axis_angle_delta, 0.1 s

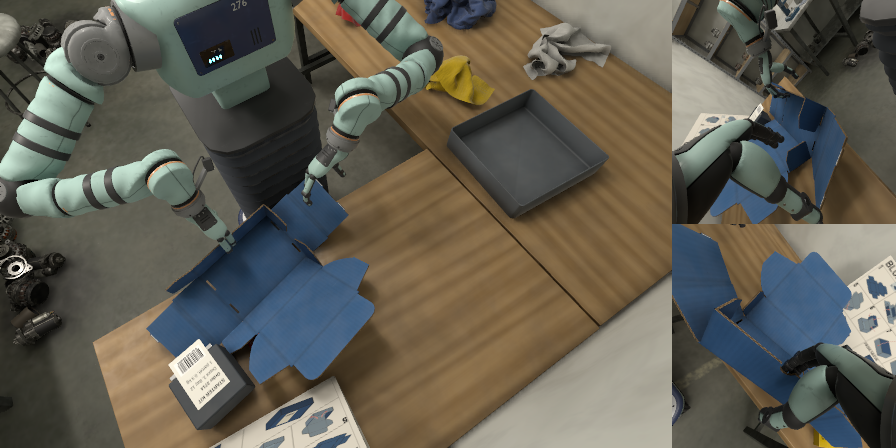R 323 -223 962, -24 -2 -97, 96 13 -24, 46, tips 13 11 104, 18 70 106, 4 71 105. L 379 21 1017, 8 0 -100, -13 99 -2, 81, tips 13 10 103, 17 -88 105, 4 -90 105. Base. Camera 791 -159 1710, -41 19 -89, 53 84 -6

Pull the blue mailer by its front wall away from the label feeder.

right position: 0.0 -0.1 -0.1; rotation: -0.78 0.23 -0.58 0.6; gripper: 3.4; thumb: 0.0 0.2 0.0; index: 0.0 -0.1 0.0; middle: 0.0 -0.2 0.0
left position: 0.1 0.0 0.1; thumb: -0.1 0.0 0.0; index: 0.0 -0.2 0.0; middle: 0.0 0.0 0.1
base: 0.0 0.0 0.0
